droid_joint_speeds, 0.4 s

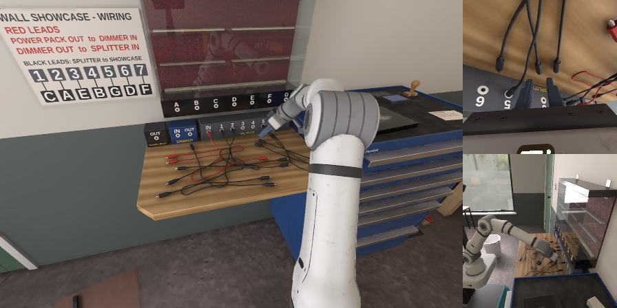R joints 16 32 78 37 59 -81, 727 -75 48, 39 43 -82, -75 67 0, 23. Torso joints 283. Base. Camera 10 140 480, 80 -9 -59, -11 -99 0

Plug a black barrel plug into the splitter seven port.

[0.00, 0.06, 0.10, 0.06, -0.12, -0.13, 0.79, 0.000, 0.000, 0.000, 0.000]
